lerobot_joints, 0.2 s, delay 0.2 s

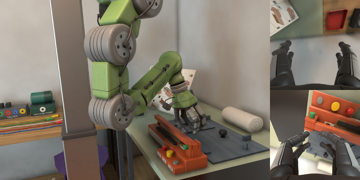R joints -33 -43 27 130 116 131 51, 287 -141 138, 27 -14 -95, -29 93 -22, 28, tips 19 -22 146, 18 22 147, -18 22 146, -18 -22 147. L joints 80 23 61 38 130 135 43, 183 771 328, 5 25 -97, -99 12 -2, 126, tips 18 74 147, 18 -74 147, -18 -74 147, -18 74 147. Torso joints 816. Base. Camera -116 -852 472, 25 94 -22, 96 -27 -6
{"right_j1.pos": -33.1, "right_j2.pos": -43.3, "right_j3.pos": 26.9, "right_j4.pos": 129.9, "right_j5.pos": 116.2, "right_j6.pos": 131.4, "right_j7.pos": 51.5, "right_grip.pos": 22, "right_thumb_x.pos": 18.9, "right_thumb_y.pos": -22.2, "right_thumb_z.pos": 146.2, "right_index_x.pos": 18.4, "right_index_y.pos": 22.0, "right_index_z.pos": 146.8, "right_middle_x.pos": -18.4, "right_middle_y.pos": 21.7, "right_middle_z.pos": 146.3, "right_ring_x.pos": -18.4, "right_ring_y.pos": -22.0, "right_ring_z.pos": 146.5, "left_j1.pos": 79.8, "left_j2.pos": 22.9, "left_j3.pos": 60.7, "left_j4.pos": 37.8, "left_j5.pos": 129.5, "left_j6.pos": 135.3, "left_j7.pos": 42.6, "left_grip.pos": 100, "left_thumb_x.pos": 18.4, "left_thumb_y.pos": 74.0, "left_thumb_z.pos": 146.6, "left_index_x.pos": 18.4, "left_index_y.pos": -74.1, "left_index_z.pos": 146.5, "left_middle_x.pos": -18.4, "left_middle_y.pos": -74.1, "left_middle_z.pos": 146.5, "left_ring_x.pos": -18.4, "left_ring_y.pos": 74.1, "left_ring_z.pos": 146.5, "t1.pos": 816.3, "forward.pos": 0.0, "left.pos": 0.0, "turn_left.pos": 0.0}

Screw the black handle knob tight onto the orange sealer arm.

{"right_j1.pos": -26.0, "right_j2.pos": -31.4, "right_j3.pos": 33.0, "right_j4.pos": 114.9, "right_j5.pos": 120.4, "right_j6.pos": 134.0, "right_j7.pos": 28.3, "right_grip.pos": 22, "right_thumb_x.pos": 18.9, "right_thumb_y.pos": -22.3, "right_thumb_z.pos": 146.2, "right_index_x.pos": 18.4, "right_index_y.pos": 22.1, "right_index_z.pos": 146.7, "right_middle_x.pos": -18.4, "right_middle_y.pos": 21.0, "right_middle_z.pos": 145.7, "right_ring_x.pos": -18.4, "right_ring_y.pos": -21.8, "right_ring_z.pos": 146.7, "left_j1.pos": 79.8, "left_j2.pos": 22.9, "left_j3.pos": 60.7, "left_j4.pos": 37.8, "left_j5.pos": 129.5, "left_j6.pos": 135.4, "left_j7.pos": 42.6, "left_grip.pos": 100, "left_thumb_x.pos": 18.4, "left_thumb_y.pos": 74.0, "left_thumb_z.pos": 146.6, "left_index_x.pos": 18.4, "left_index_y.pos": -74.1, "left_index_z.pos": 146.5, "left_middle_x.pos": -18.4, "left_middle_y.pos": -74.1, "left_middle_z.pos": 146.5, "left_ring_x.pos": -18.4, "left_ring_y.pos": 74.1, "left_ring_z.pos": 146.5, "t1.pos": 816.3, "forward.pos": 0.2, "left.pos": -0.1, "turn_left.pos": 0.0}
